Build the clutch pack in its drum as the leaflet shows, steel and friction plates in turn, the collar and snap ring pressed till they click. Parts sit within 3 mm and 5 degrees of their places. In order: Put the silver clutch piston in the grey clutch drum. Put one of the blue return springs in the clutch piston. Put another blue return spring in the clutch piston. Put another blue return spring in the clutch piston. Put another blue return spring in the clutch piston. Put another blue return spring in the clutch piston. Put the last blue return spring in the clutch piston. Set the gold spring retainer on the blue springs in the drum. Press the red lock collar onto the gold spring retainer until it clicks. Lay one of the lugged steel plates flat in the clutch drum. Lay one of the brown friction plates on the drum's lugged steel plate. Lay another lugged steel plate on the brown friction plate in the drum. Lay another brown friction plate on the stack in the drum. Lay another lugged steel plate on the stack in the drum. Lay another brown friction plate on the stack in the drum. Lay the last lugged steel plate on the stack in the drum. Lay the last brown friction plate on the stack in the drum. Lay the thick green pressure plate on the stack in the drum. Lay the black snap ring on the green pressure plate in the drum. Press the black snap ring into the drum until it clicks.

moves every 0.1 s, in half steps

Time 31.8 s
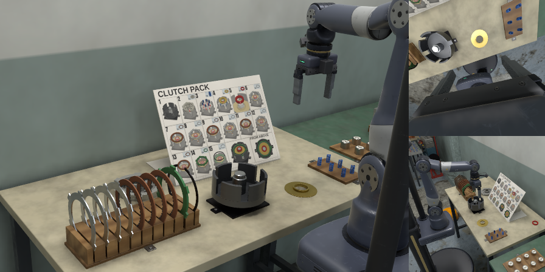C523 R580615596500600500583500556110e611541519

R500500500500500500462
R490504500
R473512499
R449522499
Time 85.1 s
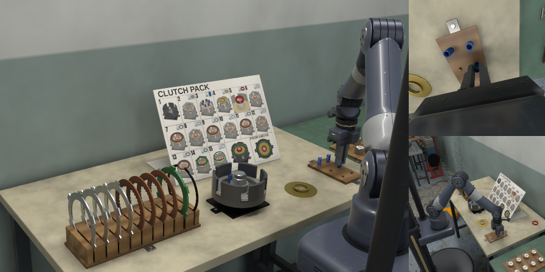C523 R620683641500600500579500561013e617565580

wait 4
R499482496
R492466491
R464458468
R438460446
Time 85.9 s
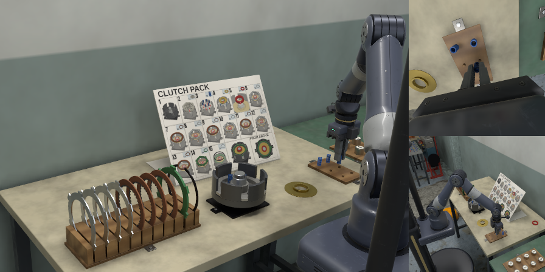C523 R617677638500600500579500561013e615561576

R424464434
R421468431
R419468431
R419468429
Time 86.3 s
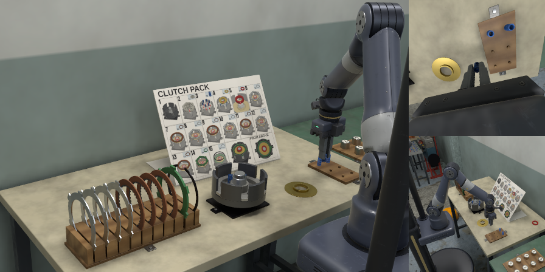C523 R600670623501600500579499561013e607553563

R419468429
R419468429
R417468429
R417468431
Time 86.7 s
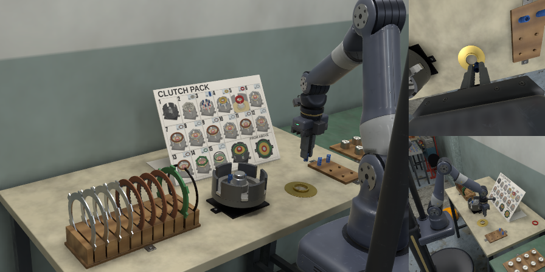C523 R582663608501600500579499561013e602547549

R419470431
R419472429
R417476429
R414480428
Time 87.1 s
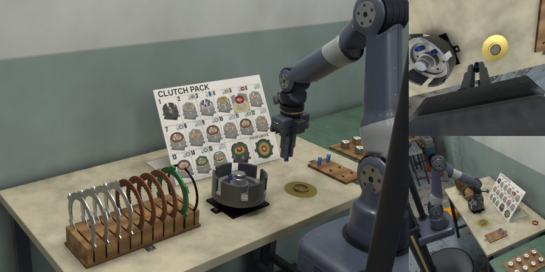C523 R564657593501600500579499561013e599544539

R416488427
R416494427
R414500428
R419508433
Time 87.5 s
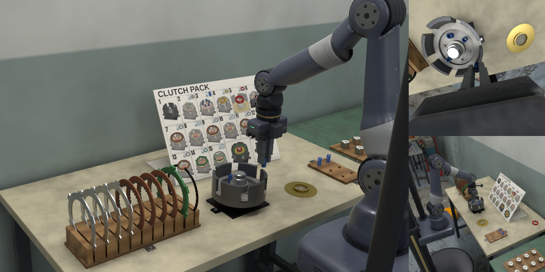C523 R546656577501600500579499561013e594544534

R445538455
R472564479
R491564493
R500548498500500502500
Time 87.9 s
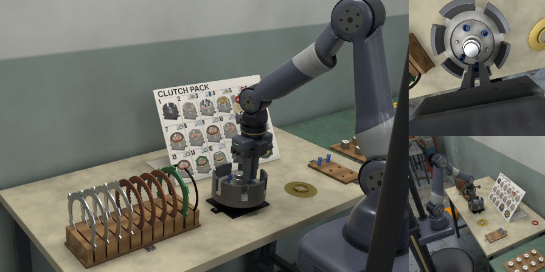C523 R538667571501600500579499561013e585547537

R500524500
hold
hold
hold
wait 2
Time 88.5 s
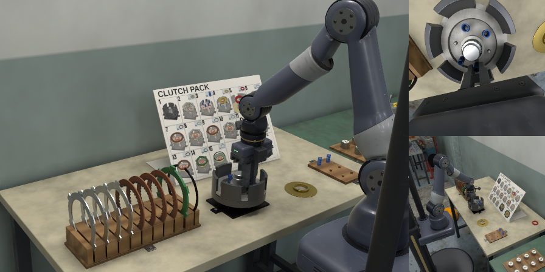C523 R538670570500600500579500561013e584548538

R504500501
hold
hold
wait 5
R502502500
